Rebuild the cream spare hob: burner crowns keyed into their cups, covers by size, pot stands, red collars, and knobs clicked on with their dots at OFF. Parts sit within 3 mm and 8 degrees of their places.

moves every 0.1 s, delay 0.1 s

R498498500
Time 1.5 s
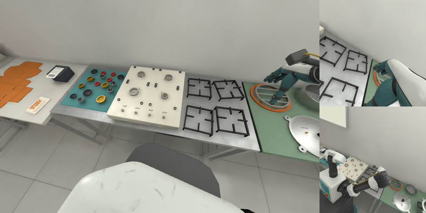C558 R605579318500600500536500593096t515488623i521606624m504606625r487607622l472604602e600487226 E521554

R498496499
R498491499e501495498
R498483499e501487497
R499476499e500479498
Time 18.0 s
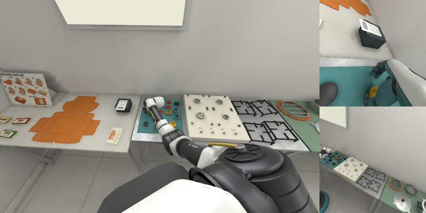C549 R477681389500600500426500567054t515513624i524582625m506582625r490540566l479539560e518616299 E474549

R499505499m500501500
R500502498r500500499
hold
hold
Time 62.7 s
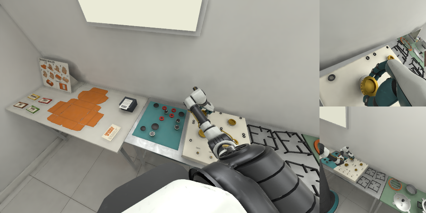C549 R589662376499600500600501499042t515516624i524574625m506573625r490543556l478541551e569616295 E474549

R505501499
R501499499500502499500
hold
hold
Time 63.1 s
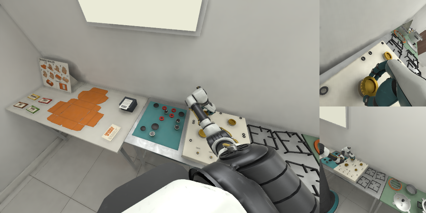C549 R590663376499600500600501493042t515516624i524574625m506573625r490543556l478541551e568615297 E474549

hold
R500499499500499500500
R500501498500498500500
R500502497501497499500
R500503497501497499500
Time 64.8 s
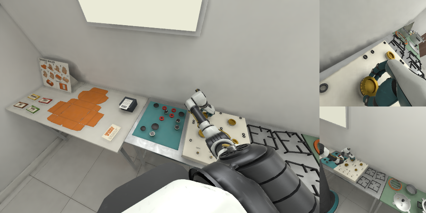C549 R591668376501600501600499497042t515516624i524574625m506573625r490543556l478541551e568617295 E474549

Rt500513498i499494499m500495499
R499499499t500501500i500501500m500500501
Rt500498500i500502500m500502500
Rt500496500i500504500m500504500
Rt500491500i500511500m500512499r500499502l500499501
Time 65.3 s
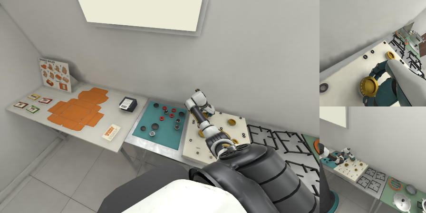C549 R590668376500600500600500497047t515513624i524577625m506576625r490543556l478541551e568617295 E474549

R499497499t500491500m500512500r500496504l501498505
R499495499t500496500i500507500m500508500r500499505l501499504
R498492499500499500500r500499503l501498504
R491488502500497500500r500501505l500499504
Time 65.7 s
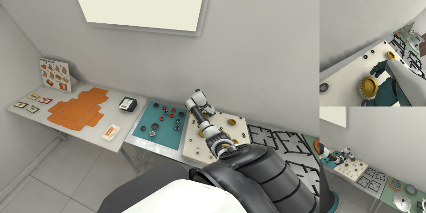C549 R590667376500600500600500497065t515506624i524586626m506586625r490541560l478540555e568617295 E474549

R481486505500494500500l500499504
R464487511500489500500l500501503
R451491516500484500500r500500502l501500502
R438500521500479500500
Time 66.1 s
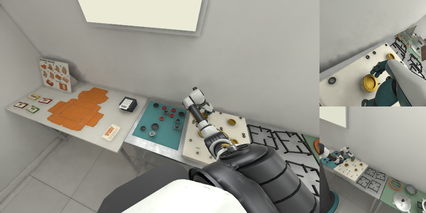C549 R579663380500600500599500510064t515507624i524586626m506586625r490541564l478539559e561618296 E474549

R433509523500477500500r500499501
R437518521500479500500r500499501
R446523518500483500500
R462525512500487500500
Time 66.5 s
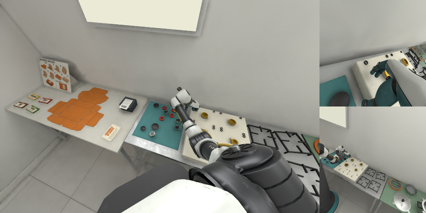C549 R558667387500600500594500535064t515507624i524586626m506586625r490540566l479539560e544620299 E474549

R475522508501491501500
R488515503
R495508501
R499502499500500500500
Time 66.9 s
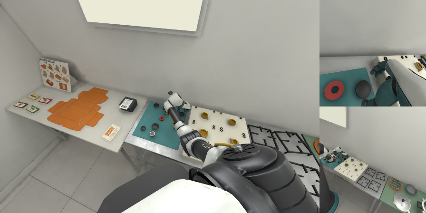C549 R549675390499600500590501544064t515507624i524586626m506586625r490540566l479539560e538620299 E474549

hold
hold
hold
R500503498
R500508497
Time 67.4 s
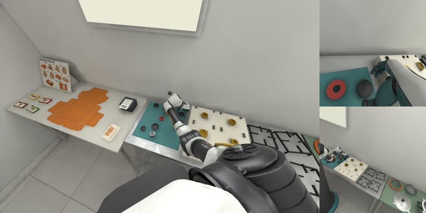C549 R549676390499600499590501544064t515507624i524586626m506586625r490540566l479539560e538620300 E474549

R500512497501500499500
R500512497
R500512498
R500510499
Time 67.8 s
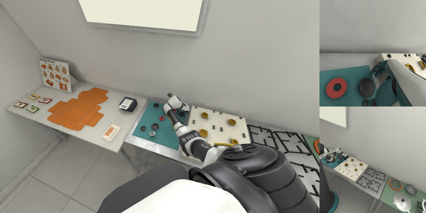C549 R549682390500600500590500544064t515507624i524586626m506586625r490540566l479539560e537620299 E474549

R500507499
R499504499
R499501499
Rm501500500
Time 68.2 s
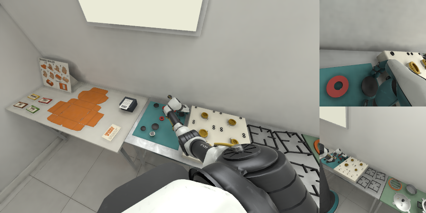C549 R549684390500600500590500544064t515507624i524586626m506586625r490540566l479539560e536620300 E474549

hold
Rt501501500
hold
Rt500505500i500496500m500495500
R500498499
R500497499i500496500
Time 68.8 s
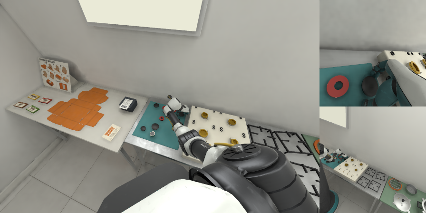C549 R549684390500600500590500544059t515509624i524583626m506584625r490540566l479539560e536620300 E474549

Rt500504500i500495500m500495500
Rt500504500i500495500m500495500
Rt500504500i500495500m500495500
Rt500504500i500495500m500495500
Rt500504500i500495500m500495500
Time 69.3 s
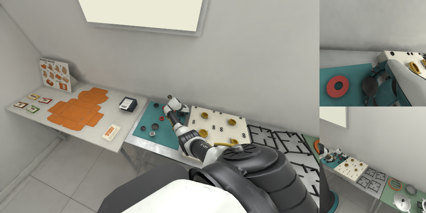C549 R549684390500600500590500544047t515514625i524577626m506576625r490540566l479539560e537620300 E474549

Ri500498500m500499500
Rt501512499i499495499m500496499r500500498l500501498
R499497499t502520496i499491498m500493497r500500497l501500497
R499496499t502522495i499490498m500491497
R499494499t502523495i499488498m500489497r500500497l501500497
R500492499i499487498r500500497
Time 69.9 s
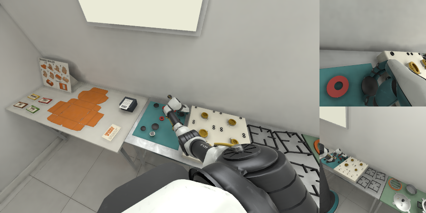C549 R549683390500600500590500544044t515517624i524576625m506576625r490540562l479539556e537620299 E474549

R501487498l500500497
R504479497500501500500r500500497l500500498
R510470495500503500500
R518463492500505500500r500501497l500501498
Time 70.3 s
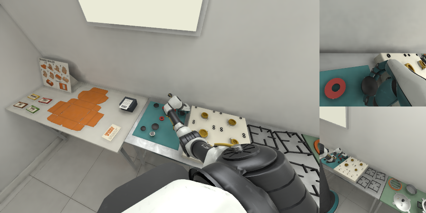C549 R550677389500600500590500543044t515517624i524576626m507575625r490540559l479539554e539621298 E474549

R530461489500508500500
R543463484499510500500
R555469481499513500500
R562475477499516500500r500501499l500501499
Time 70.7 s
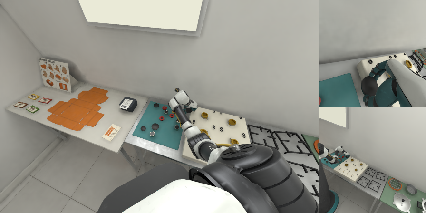C549 R568663383500600500596500529044t515517624i524576626m507575625r490541558l479540552e553621296 E474549

R567481476500518500500
R569486475500518500500
R569492475499517500500r499501499l500501499
R569495475499517500500
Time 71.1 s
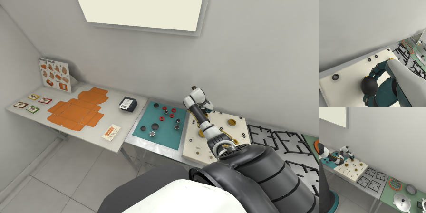C549 R595659374500600500600500505044t515517624i524576626m507575625r490542556l478541551e575615292 E474549

R569498475499518500500
R569499476500518499500
R568501476500518499500
R565503477500517500500
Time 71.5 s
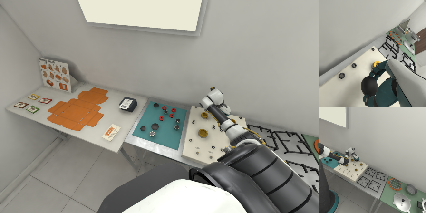C549 R618660367500600500599500484044t515517624i524576626m507575625r490542556l478542551e593603289 E474549

R555505480500514500500
R543506484500511500500
R527505489500507499500
R513502494500504499500
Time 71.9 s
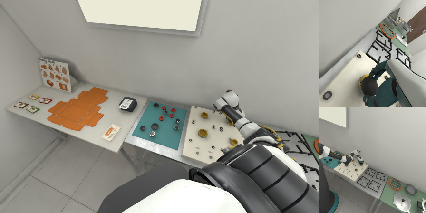C549 R636663361499600500595501469044t515517624i524576626m507575625r490542556l478542551e598597289 E474549

R504500497
hold
hold
hold
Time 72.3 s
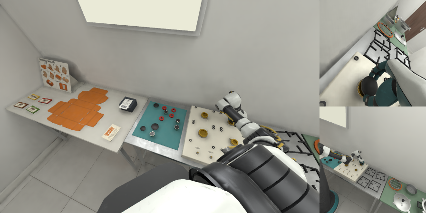C549 R638663360500600500595500468044t515517624i524576626m507575625r490542556l478542551e598597289 E474549

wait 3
R497497499
hold
hold
R499498499
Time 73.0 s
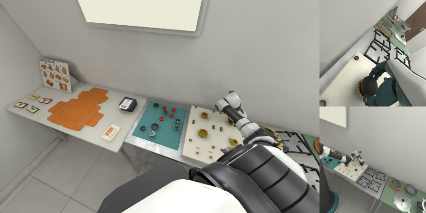C549 R637663360500600500595500468044t515517624i524576626m507575625r490542556l478542551e598597289 E474549

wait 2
R499499499
R499501498501500499500
R499502498
R499502498
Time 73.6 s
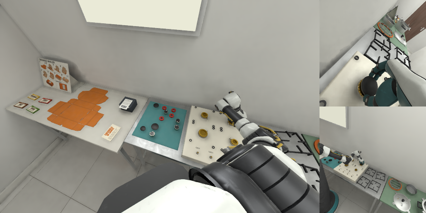C549 R637664360501600500595500468044t515517624i524576626m507575625r490542556l478542551e597598288 E474549

R499501499501500500500
R499501499
R499501499
R499501499
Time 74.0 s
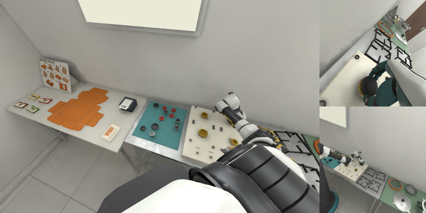C549 R637666360501600501595500468044t515517624i524576626m507575625r490542556l478542551e597599288 E474549

hold
R499499499
hold
hold
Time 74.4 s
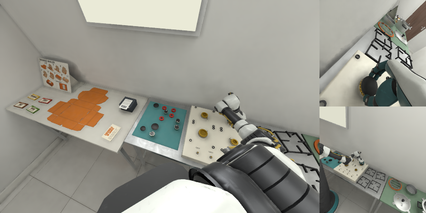C549 R637666360501600501595500468044t515517624i524576626m507575625r490542556l478542551e597599289 E474549

Rt501517497i499490498m500492498r500501500
R499498499t500506500i500497500m500497500r500501500
Rt500499500i500501500m500501500r500499500
Rt500497500i500503500m500503500r500499500
R498498499t500496500i500505500m500505500
R498497499t500487500i499514500m500514500r500499504l500499504
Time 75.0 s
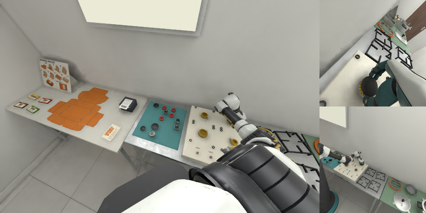C549 R637666360501600501595500468050t515513624i524579626m507578625r490542556l478542551e596599289 E474549

R498495499t500489500i499511500m500512500l500499503
R496492499t500493500m500508500r500499507l501498506
R488489499500499500500l500500503
R477486499500497500500t500501500r500500504l500500503
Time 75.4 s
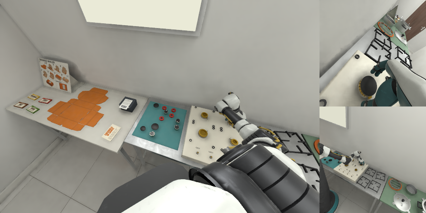C549 R636664360501600501595500468071t515503625i523590626m507590625r490540563l478540556e598598288 E474549

R462486499500494500500r500500502l500500502
R450487499500491500500r500500502
R437490499499487500500
R429494499499484500500l501500501
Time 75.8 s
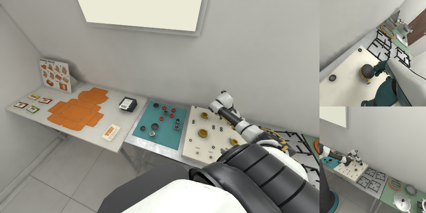C549 R618660360501600501598499479070t515504625i523590626m507590625r490540565l478540558e600599284 E474549

R424497500499479500500r500500501
R424498500500475500500
R424500501500470500500l500499501
R424502500500467500500
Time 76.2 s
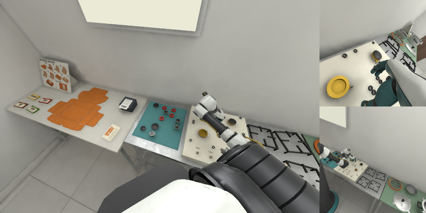C549 R590660359501600501599499511070t515504625i523590626m507590625r490540566l479540559e587614278 E474549

R428503500500465500500
R431504500500464500500
R434506500500462500500
R436507500500460500500
